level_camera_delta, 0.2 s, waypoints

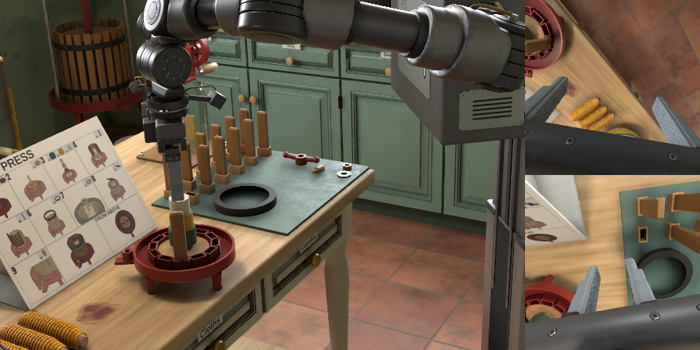R -270 726 1940, 0 100 0, 43 0 90, 34. L -184 585 1389, 0 100 0, 12 0 -99, 110. Base. Camera 916, -2 39 92, 100 6 0

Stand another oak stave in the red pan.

R492513553501507500500 L500500500 B500500500
